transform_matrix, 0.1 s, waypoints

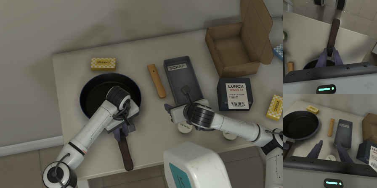R 574 -139 115, 66 4 -75, 6 -100 0, 62. L 537 82 64, 0 0 -100, -33 94 0, 24. Camera -166 231 1481, 51 -16 -85, -29 -96 1
right matrix: 0.747 0.060 0.662 0.574 0.045 -0.998 0.040 -0.139 0.664 0.000 -0.748 0.115; gripper: 0.062
left matrix: -0.943 -0.332 0.001 0.537 -0.332 0.943 -0.004 0.082 0.000 -0.004 -1.000 0.064; gripper: 0.024

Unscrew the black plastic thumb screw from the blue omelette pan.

right matrix: 0.747 0.067 0.661 0.575 0.049 -0.998 0.046 -0.138 0.663 -0.002 -0.749 0.115
left matrix: -0.539 -0.842 0.003 0.538 -0.842 0.539 -0.002 0.083 0.000 -0.003 -1.000 0.063; gripper: 0.000
